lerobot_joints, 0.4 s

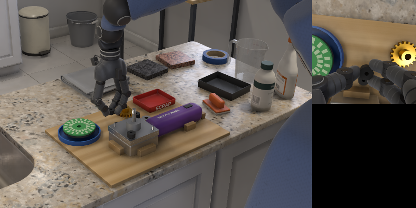R joints 127 12 -127 94 -59 34 -101, 798 4 984, -1 1 -100, 2 -100 -1, 12, tips 0 -17 176, 15 18 178, -15 17 178. Torso joints 566. Base. Camera -369 880 1784, 65 -60 -47, -66 -75 4
{"j1.pos": 127.1, "j2.pos": 11.8, "j3.pos": -126.8, "j4.pos": 94.1, "j5.pos": -59.2, "j6.pos": 34.5, "j7.pos": -101.1, "grip.pos": 8, "thumb_x.pos": 0.0, "thumb_y.pos": -16.7, "thumb_z.pos": 176.5, "index_x.pos": 15.2, "index_y.pos": 17.6, "index_z.pos": 177.7, "middle_x.pos": -15.2, "middle_y.pos": 17.2, "middle_z.pos": 177.6, "t1.pos": 565.8, "forward.pos": 0.0, "left.pos": 0.0, "turn_left.pos": 0.0}

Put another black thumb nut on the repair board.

{"j1.pos": 124.6, "j2.pos": 12.2, "j3.pos": -126.6, "j4.pos": 95.2, "j5.pos": -58.3, "j6.pos": 30.8, "j7.pos": -97.3, "grip.pos": 0, "thumb_x.pos": 0.0, "thumb_y.pos": -7.7, "thumb_z.pos": 172.9, "index_x.pos": 15.2, "index_y.pos": 10.6, "index_z.pos": 175.2, "middle_x.pos": -15.2, "middle_y.pos": 11.0, "middle_z.pos": 175.2, "t1.pos": 565.9, "forward.pos": 0.0, "left.pos": 0.0, "turn_left.pos": 0.0}
